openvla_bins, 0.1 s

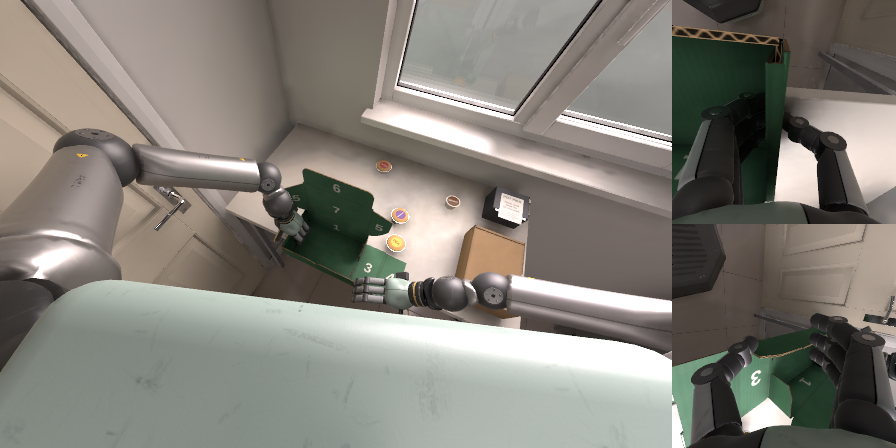R 85 207 652, -74 22 64, -66 -46 -60, 60, tips 0 -40 145, 23 38 147, 0 38 147, -23 38 146. L -151 34 815, 3 40 92, -90 -38 19, 3, tips 0 2 141, 23 -19 145, 0 -19 145, -23 -19 145. Base. Head 7 61. Camera 754, 0 -48 -88

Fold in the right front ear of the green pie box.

125 124 136 127 128 128 122 128 128 128 128 128 128 128 128 128 128 128 128 128 128 128 128 128 128 0 128 128 128 128 128 128 128 128 128 128 128 128 128 128 128 128 128
